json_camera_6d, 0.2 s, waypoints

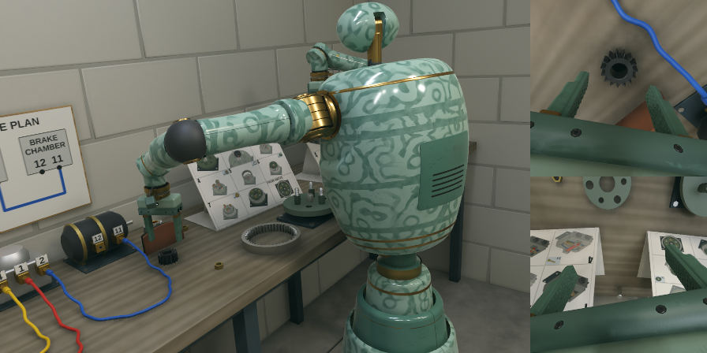R 212 -238 1658, 9 96 28, -45 29 -84, 110. L -279 168 1235, 8 95 29, -97 2 23, 72. Base. Camera 557, -9 -96 -28
{"right": {"position": [0.212, -0.238, 1.658], "rotation": [0.889, 0.055, -0.455, -0.450, 0.288, -0.845], "gripper": 0.110}, "left": {"position": [-0.279, 0.168, 1.235], "rotation": [-0.213, 0.301, -0.930, -0.974, 0.016, 0.228], "gripper": 0.072}, "base": [0.000, 0.000, 0.000]}

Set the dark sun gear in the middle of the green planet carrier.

{"right": {"position": [0.212, -0.238, 1.658], "rotation": [0.889, 0.054, -0.455, -0.451, 0.288, -0.845], "gripper": 0.110}, "left": {"position": [-0.277, 0.193, 1.240], "rotation": [-0.173, 0.299, -0.938, -0.981, 0.029, 0.191], "gripper": 0.072}, "base": [0.000, 0.000, 0.000]}
